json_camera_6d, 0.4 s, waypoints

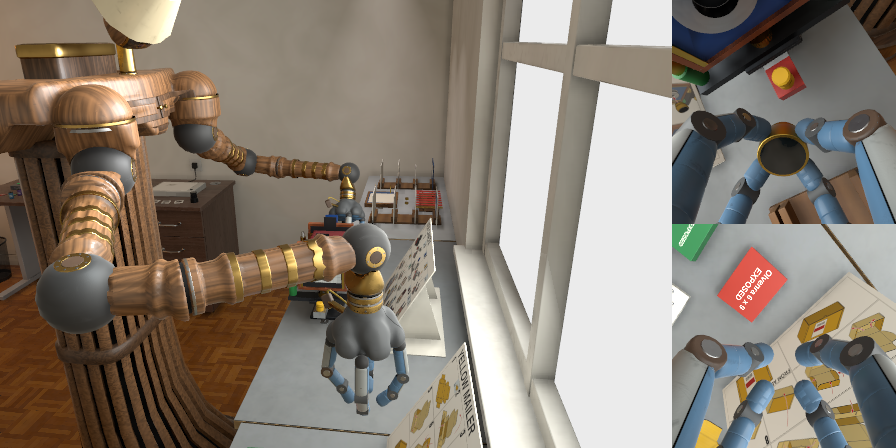R 53 305 900, 2 94 34, 99 3 -15, 36, tips 0 -28 179, 28 0 179, 0 28 179, -28 0 179. L 34 88 1829, -5 98 -19, -99 -7 -9, 40, tips 0 29 179, 30 0 179, 0 -31 179, -30 0 178. Base. Camera 835, -2 -94 -34
{"right": {"position": [0.053, 0.305, 0.900], "rotation": [0.150, -0.338, 0.929, 0.988, 0.029, -0.149], "gripper": 0.036, "thumb": [0.000, -0.028, 0.179], "index": [0.028, 0.000, 0.179], "middle": [0.000, 0.028, 0.179], "ring": [-0.028, 0.000, 0.179]}, "left": {"position": [0.034, 0.088, 1.829], "rotation": [0.105, -0.181, -0.978, -0.993, -0.072, -0.094], "gripper": 0.040, "thumb": [0.000, 0.029, 0.179], "index": [0.030, 0.000, 0.179], "middle": [0.000, -0.031, 0.179], "ring": [-0.030, 0.000, 0.178]}, "base": [0.000, 0.000, 0.000]}

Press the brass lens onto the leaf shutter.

{"right": {"position": [0.052, 0.305, 0.900], "rotation": [0.150, -0.339, 0.929, 0.988, 0.029, -0.149], "gripper": 0.037, "thumb": [0.000, -0.028, 0.179], "index": [0.029, 0.000, 0.179], "middle": [0.000, 0.028, 0.179], "ring": [-0.028, 0.000, 0.179]}, "left": {"position": [0.019, 0.058, 1.815], "rotation": [0.314, -0.500, -0.807, -0.944, -0.254, -0.210], "gripper": 0.025, "thumb": [0.000, 0.001, 0.163], "index": [-0.008, 0.000, 0.154], "middle": [0.000, 0.008, 0.154], "ring": [0.007, 0.000, 0.155]}, "base": [0.000, 0.000, 0.000]}
